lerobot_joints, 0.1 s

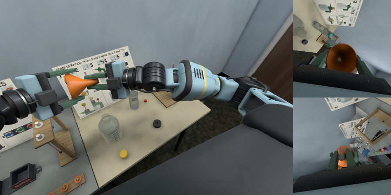R joints 79 41 -65 117 -129 23 134, 511 5 1114, 47 87 -15, -42 7 -90, 22. L joints 60 33 -34 123 58 -56 -66, 510 50 1117, 54 -78 -32, 44 -7 90, 78. Torso joints 467. Base. Head -24 47. Camera 146 -32 1385, 62 -28 -74, -41 -91 0
{"right_j1.pos": 78.7, "right_j2.pos": 40.7, "right_j3.pos": -65.5, "right_j4.pos": 117.4, "right_j5.pos": -128.9, "right_j6.pos": 23.1, "right_j7.pos": 134.1, "right_grip.pos": 20, "left_j1.pos": 60.3, "left_j2.pos": 32.8, "left_j3.pos": -34.2, "left_j4.pos": 122.7, "left_j5.pos": 57.6, "left_j6.pos": -56.5, "left_j7.pos": -66.3, "left_grip.pos": 71, "t1.pos": 467.2, "forward.pos": 0.0, "left.pos": 0.0, "turn_left.pos": 0.0, "pan.pos": -24.2, "tilt.pos": 47.5}

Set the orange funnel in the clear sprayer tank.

{"right_j1.pos": 78.7, "right_j2.pos": 40.7, "right_j3.pos": -65.5, "right_j4.pos": 117.4, "right_j5.pos": -128.9, "right_j6.pos": 23.1, "right_j7.pos": 134.1, "right_grip.pos": 50, "left_j1.pos": 60.2, "left_j2.pos": 32.8, "left_j3.pos": -34.2, "left_j4.pos": 122.7, "left_j5.pos": 57.6, "left_j6.pos": -56.4, "left_j7.pos": -66.3, "left_grip.pos": 68, "t1.pos": 467.2, "forward.pos": 0.0, "left.pos": 0.0, "turn_left.pos": 0.0, "pan.pos": -24.1, "tilt.pos": 47.5}
